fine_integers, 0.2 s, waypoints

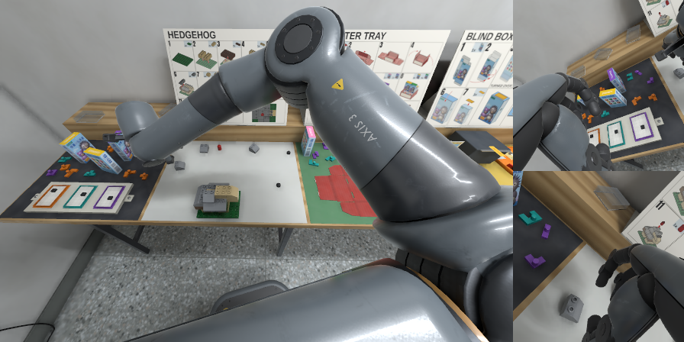R 596 152 77, -3 0 -100, 99 -16 -3, 23, tips 17 19 107, 26 73 109, 6 44 75, -13 40 66. L 398 387 304, 1 -1 -100, -100 -2 -1, 22, tips 18 -20 107, 26 -73 109, 6 -44 75, -13 -40 67. Head -14 51. Camera 124 -18 494, 61 -15 -77, -24 -97 0
59590,15241,7701,-23776,-20207,272,2264,1718,1928,10740,2633,7284,10935,560,4401,7469,-1309,4003,6636,39838,38694,30405,22396,-22008,181,2195,1760,-1980,10730,2633,-7268,10888,560,-4381,7479,-1310,-4020,6658,-2464,8844

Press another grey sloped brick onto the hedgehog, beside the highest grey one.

60511,15617,4901,-24450,-19609,160,2206,1733,2004,10836,2587,7292,10929,560,4390,7384,-1331,4001,6603,39788,38626,30400,22385,-22009,190,2329,1769,-1987,10726,2590,-7207,10880,560,-4379,7436,-1329,-4041,6702,-2455,8843
